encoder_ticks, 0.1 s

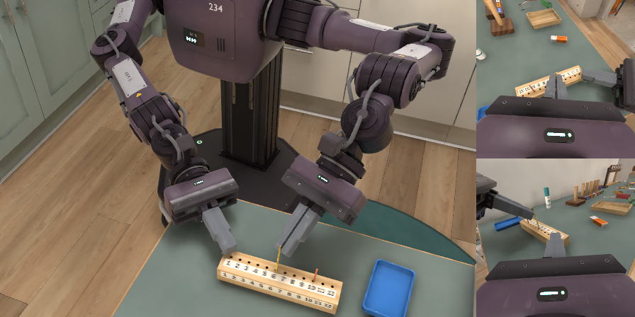R joints 81 -21 -75 39 -14 -6 -109, 654 355 840, 55 82 -16, 83 -56 0, 0. L joints 119 76 -100 83 -54 11 87, 638 443 874, 79 -21 -58, -28 -96 -3, 1. Torso joints 396. Camera 1057 594 1447, -65 -35 -68, -48 88 0
2972,1815,1193,2486,1894,1983,813,0,3397,2916,905,2994,1438,2171,3033,1,396

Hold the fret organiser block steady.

2972,1812,1192,2478,1883,1984,815,0,3395,2918,905,2998,1440,2170,3034,4,395
